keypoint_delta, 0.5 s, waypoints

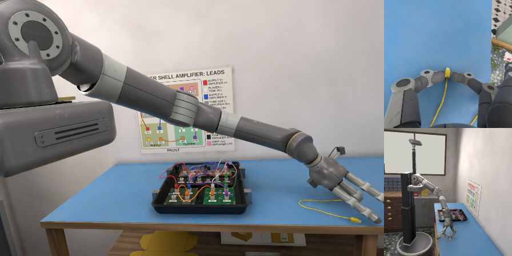R 513 412 668, 68 73 -1, 8 -9 -99, 13, tips 0 -19 158, 30 124 157, 0 17 160, -30 125 157. Base. Camera 437, -2 19 98, 100 8 0

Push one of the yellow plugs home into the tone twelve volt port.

R504514500500500504500500496t500500500i500501500m500500500r500500500 B500500501
